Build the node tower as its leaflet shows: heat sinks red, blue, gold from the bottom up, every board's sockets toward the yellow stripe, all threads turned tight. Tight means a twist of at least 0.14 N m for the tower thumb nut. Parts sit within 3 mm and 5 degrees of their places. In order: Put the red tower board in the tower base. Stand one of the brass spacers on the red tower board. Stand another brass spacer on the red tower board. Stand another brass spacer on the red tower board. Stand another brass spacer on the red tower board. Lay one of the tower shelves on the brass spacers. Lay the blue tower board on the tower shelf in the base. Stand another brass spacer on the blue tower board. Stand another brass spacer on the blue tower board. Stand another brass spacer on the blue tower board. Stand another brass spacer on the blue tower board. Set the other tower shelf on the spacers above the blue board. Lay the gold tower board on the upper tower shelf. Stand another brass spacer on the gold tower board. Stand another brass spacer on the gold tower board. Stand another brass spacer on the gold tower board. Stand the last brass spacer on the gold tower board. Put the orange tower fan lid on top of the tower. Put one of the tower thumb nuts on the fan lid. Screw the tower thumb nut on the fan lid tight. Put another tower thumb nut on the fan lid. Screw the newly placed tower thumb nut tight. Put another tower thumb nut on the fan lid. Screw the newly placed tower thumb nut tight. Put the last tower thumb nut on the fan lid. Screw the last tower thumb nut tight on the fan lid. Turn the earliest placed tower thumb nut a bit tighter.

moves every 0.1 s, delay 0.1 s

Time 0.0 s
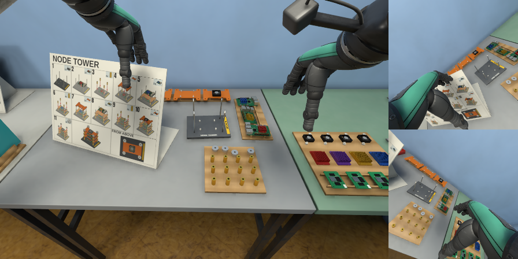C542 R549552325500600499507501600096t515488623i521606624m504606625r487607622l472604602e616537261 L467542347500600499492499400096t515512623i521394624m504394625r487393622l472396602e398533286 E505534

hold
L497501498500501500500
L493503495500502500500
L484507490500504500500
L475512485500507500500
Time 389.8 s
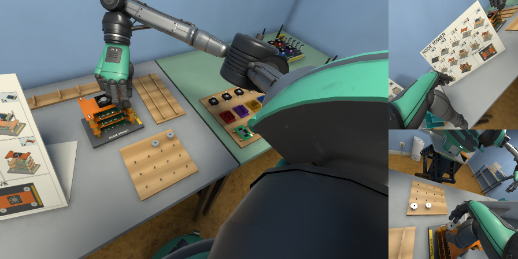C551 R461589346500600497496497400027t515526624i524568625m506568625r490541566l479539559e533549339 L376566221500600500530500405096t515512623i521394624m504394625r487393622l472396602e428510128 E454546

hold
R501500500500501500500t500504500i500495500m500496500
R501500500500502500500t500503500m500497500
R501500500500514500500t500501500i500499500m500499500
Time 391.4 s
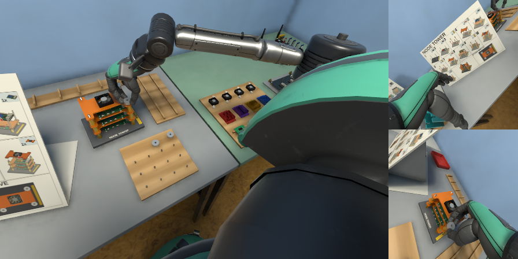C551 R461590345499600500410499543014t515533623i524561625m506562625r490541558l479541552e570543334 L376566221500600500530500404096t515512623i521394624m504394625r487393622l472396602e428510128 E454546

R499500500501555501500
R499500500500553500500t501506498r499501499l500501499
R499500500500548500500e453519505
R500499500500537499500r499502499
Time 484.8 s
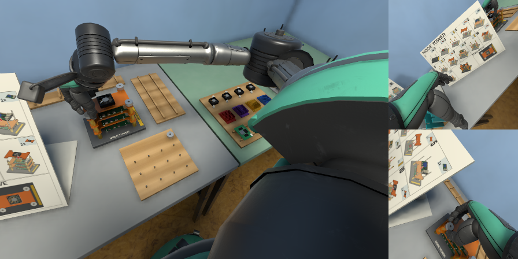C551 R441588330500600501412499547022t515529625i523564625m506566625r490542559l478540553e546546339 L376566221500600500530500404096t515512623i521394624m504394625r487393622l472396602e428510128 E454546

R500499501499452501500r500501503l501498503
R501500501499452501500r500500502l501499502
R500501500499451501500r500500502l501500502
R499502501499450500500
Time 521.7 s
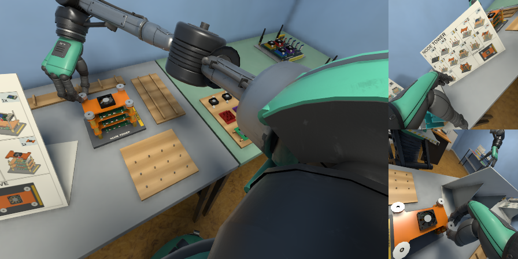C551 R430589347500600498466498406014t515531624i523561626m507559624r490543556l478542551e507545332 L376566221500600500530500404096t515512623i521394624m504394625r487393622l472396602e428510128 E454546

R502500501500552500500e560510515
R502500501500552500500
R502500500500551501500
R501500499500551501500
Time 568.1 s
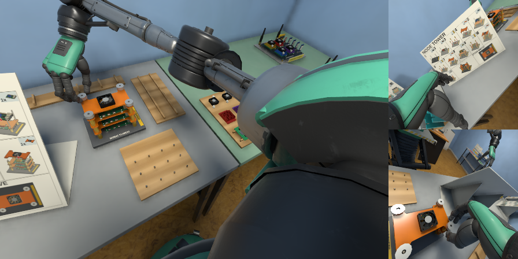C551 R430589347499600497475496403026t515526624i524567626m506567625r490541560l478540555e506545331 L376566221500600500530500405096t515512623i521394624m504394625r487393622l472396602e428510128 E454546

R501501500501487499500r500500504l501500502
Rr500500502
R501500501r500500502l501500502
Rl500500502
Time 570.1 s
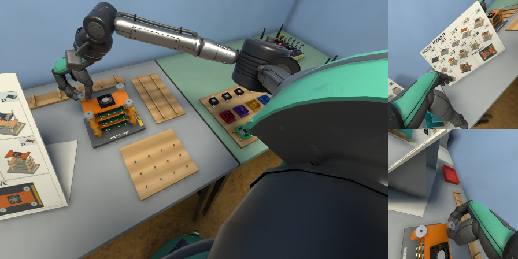C551 R431590346499600500401499517014t515533624i524562625m506562624r490541558l479541552e539550339 L376566221500600500530500404096t515512623i521394624m504394625r487393622l472396602e428510128 E454546

R499499500500538500500t502506498i499496498r499501499l500501499
R499499500500523500500i499497499r499501499
Rm500498499
Rr500501499
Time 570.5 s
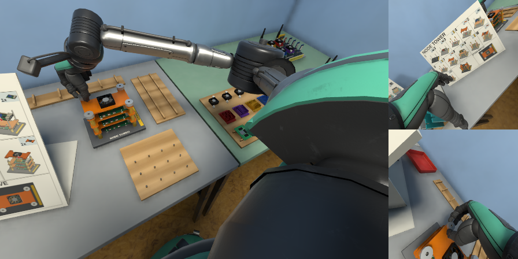C551 R431590346498600500418499557015t515532624i523561625m506562624r490542557l478542551e537552338 L376566221501600500530500404096t515512623i521394624m504394625r487393622l472396602e428510128 E454546

Rt502509498i499496499m500497499
R500499501500496500500t501505499i500498500m500499500
R500498501500482500500t500501500i500499500
R501497501500468500500t500499500i500501500m500501500r500499500
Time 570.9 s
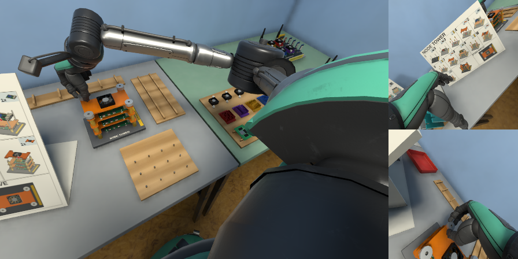C551 R431590346499600500417499556015t515532624i523562625m506562624r490542556l478542551e537552338 L376566221500600500530500404096t515512623i521394624m504394625r487393622l472396602e428510128 E454546

R501496501500458500500t499499500i500501500m500502500
R501495501500453500500t499498500i500502500m500502500
R500496501499450500500t499498500i500502500m500503500
R500498501499450501500t500497500i500503500
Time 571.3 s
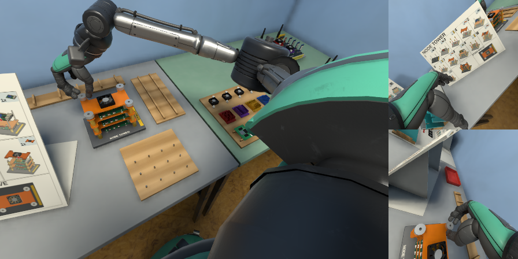C551 R431588346499600500400499493019t515530624i524564626m506564625r490541556l478542551e539550339 L376566221500600500530500404096t515512623i521394624m504394625r487393622l472396602e428510128 E454546

R500500501499449501500
R500501500500448500500t500498500m500501500r500499502l500498504
R499502500500448500500t500498500i500501500r500499506l500499503e446487490
R498502500500449501500m500501501r500499505l501498506
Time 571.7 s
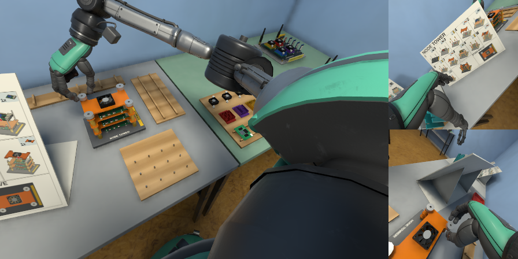C551 R431588347499600498431498427025t514527624i524567626m506566625r490541558l478540553e524550337 L376566221500600500530500404096t515512623i521394624m504394625r487393622l472396602e428510128 E454546

R499502500500455500500m500501501l501499504
R499504499500462499500r500500502l501499504
R500502499500474499500r500500502l500500502
R501500499501488500500r500500502l500500502
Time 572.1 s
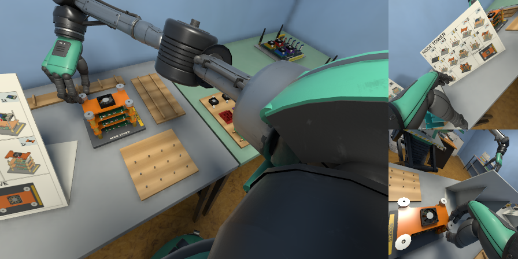C551 R430589347500600496486496401026t514526624i524567626m506568626r490540563l479539558e500542329 L376566221500600500530500405096t515512623i521394624m504394625r487393622l472396602e428510128 E454546

Rr500500502
Rr500500502
R500500501500500499500r500500502
hold
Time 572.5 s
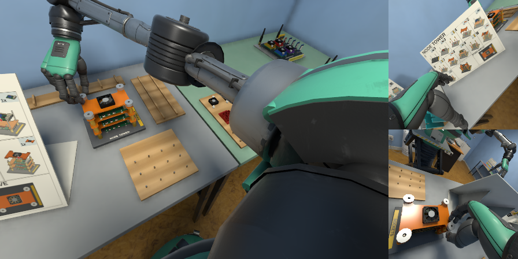C551 R430589347500600497492497400026t514526624i524567626m506568626r490540565l479539560e495540326 L376566221500600500530500404096t515512623i521394624m504394625r487393622l472396602e428510128 E454546

hold
R501500500
hold
hold
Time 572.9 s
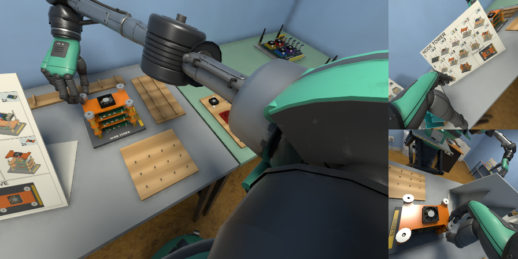C551 R431589347500600497492497400026t514526624i524567626m506568626r490540566l479539560e494539325 L376566221501600500530500404096t515512623i521394624m504394625r487393622l472396602e428510128 E454546

hold
R499500500t501505500i500494500m500494500
hold
hold
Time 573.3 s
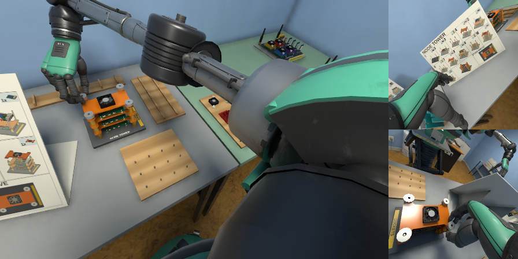C551 R430590347500600497492497400021t515528624i524565626m506565626r490540566l479539560e494539325 L376566221500600500530500404096t515512623i521394624m504394625r487393622l472396602e428510128 E454546

R500500500500503500500i500498499m500498499
R500500501501515500500t501506498i499496498m500497498r500500498l500500498
R501500501501528500500t501510497i499495498m500496498r500500497l501500497
R503499501500539500500r500500497e559522527
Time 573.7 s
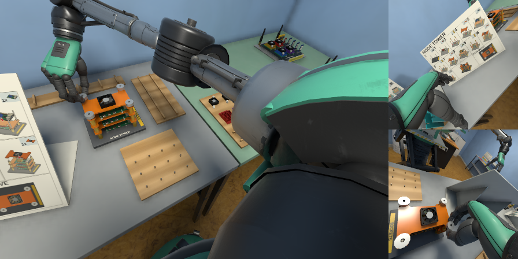C551 R430590347500600498478498403016t515532624i524562625m506562625r490540565l479539559e499542328 L376566221501600500530500405096t515512623i521394624m504394625r487393622l472396602e428510128 E454546

R502499500500547501500i499494499m500496499r500500497l501501497
R502499499500551501500m500495498r500500497
R502499499500552501500r500500497l500500498
R501499499500552501500r500500497l500500498e547500507
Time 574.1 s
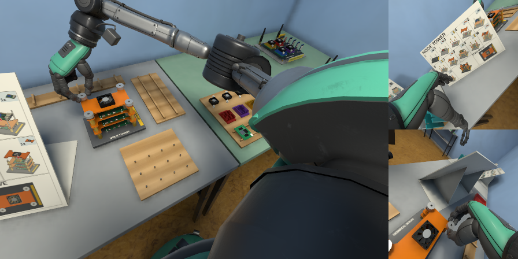C551 R431589347499600499421499439015t514532624i524562626m507562625r490540561l479540555e523550337 L376566221501600500530500404096t515512623i521394624m504394625r487393622l472396602e428510128 E454546

R501499499500551501500t502506498i499495498m499496498l500500498
R501499499500550501500r500501497l500501498e524500501
R500499499500550500500l500501498
R499499499500547500500t502507499e500507498
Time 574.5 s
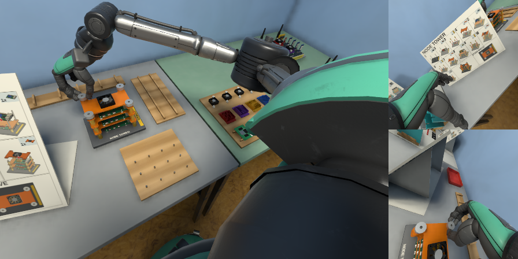C551 R431590346499600499400499508015t514532623i524562625m506561625r490540558l479540553e539550339 L376566221501600500530500404096t515512623i521394624m504394625r487393622l472396602e428510128 E454546

R499499499501543501500t502508498r499501499l500501499
R499498499501531501500t503509498i499495499m500496499l500501499
Rt503510497r500501499
Rr500502499
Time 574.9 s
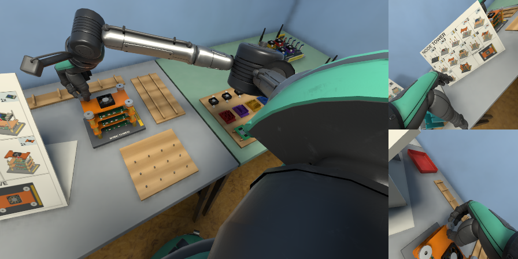C551 R431590346498600500417498556015t514531624i524561625m506561625r490541557l478542551e537553338 L376566221501600500530500404096t515512623i521394624m504394625r487393622l472396602e428510128 E454546

R499499499500501500500
Rt503509498
Rt503508498i499496499
Rt502507498m500497499
R500498500500490500500t501504499i500498499m500499499
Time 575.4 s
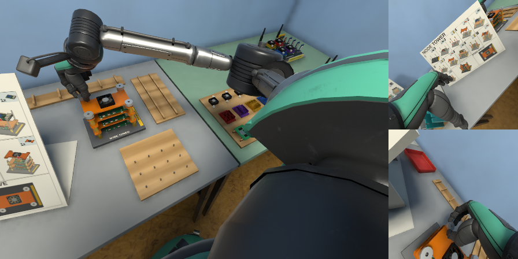C551 R431590346498600500418498558015t514531624i524561625m506561625r490543556l478542551e536553338 L376566221500600500530500404096t515512623i521394624m504394625r487393622l472396602e428510128 E454546

R500497500500474500500t500501500i501500500m500501500
R500496500500461500500t500499500i500501500
R501495501500455500500t500498500i500502500m500502500
R501496502500451500500t500498500i499503500m500502500
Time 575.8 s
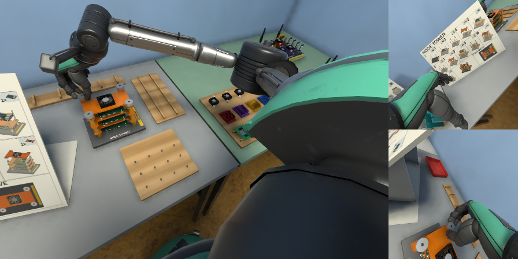C551 R431589346499600500404499528017t514530624i524562625m506562625r490543556l478542551e539552338 L376566221500600500530500404096t515512623i521394624m504394625r487393622l472396602e428510128 E454546

R501498501500449500500t500497500i500504500m500504500
R500499501499448500500i500504500m500505500r500498504l500498504
R499500501499448500500t501498500i500503500r500499503l500499503
R499501500499448501500r500498507l501498505
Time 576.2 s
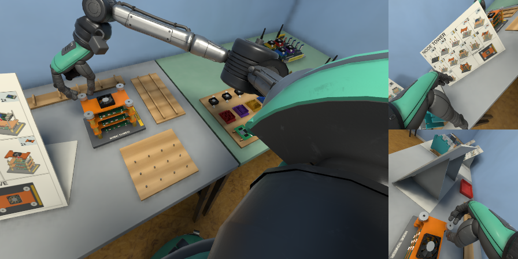C551 R431588347499600499410499457024t514527624i524566625m506566625r490542557l478541552e531551338 L376566221500600500530500404096t515512623i521394624m504394625r487393622l472396602e428510128 E454546

R499502500500448501500t501499500r500500504l500500503
R499503500500452500500r500500504l500500503
R499503499500460500500r500500502l500500502
R500503499501468500500r500500502
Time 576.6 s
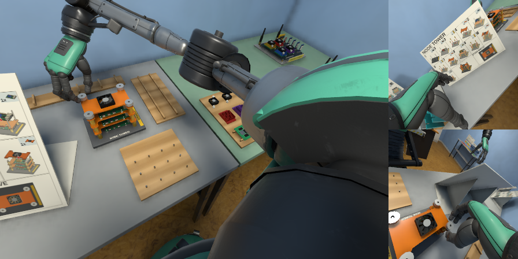C551 R430589347499600497463497407027t515526624i524568625m506568625r490541563l478540557e508546332 L376566221500600500530500404096t515512623i521394624m504394625r487393622l472396602e428510128 E454546

R501501500501482499500l501500501
R501500501501494499500r500500502l501500501
Rr500499501
Rr500499501l500499501
